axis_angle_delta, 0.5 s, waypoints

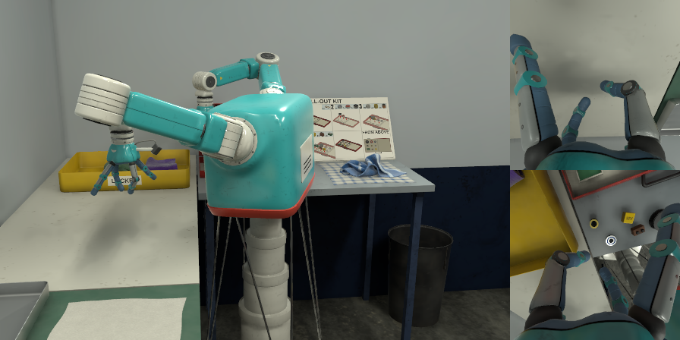R 313 -327 178, -1 0 -100, -77 64 1, 24, tips 0 -19 123, 96 0 109, 0 19 123, -96 0 109. L 327 256 160, 0 0 -100, -90 43 0, 25, tips 0 19 123, 95 0 110, 0 -19 123, -96 0 109. Base. Camera -354 1455 573, 25 -93 -26, -97 -26 0

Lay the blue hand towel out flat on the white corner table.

right position: -0.2 0.0 0.1; rotation: -0.02 -1.00 -0.03 0.1; gripper: 2.5; thumb: 0.0 0.0 0.0; index: 0.0 0.0 0.0; middle: 0.0 0.0 0.0; ring: 0.0 0.0 0.0
left position: -0.2 0.0 0.1; rotation: -0.03 -1.00 0.01 0.2; gripper: 2.5; thumb: 0.0 0.0 0.0; index: 0.2 0.0 -0.2; middle: 0.0 0.0 -0.1; ring: 0.0 0.0 0.0
base: -12.1 0.0 -0.1
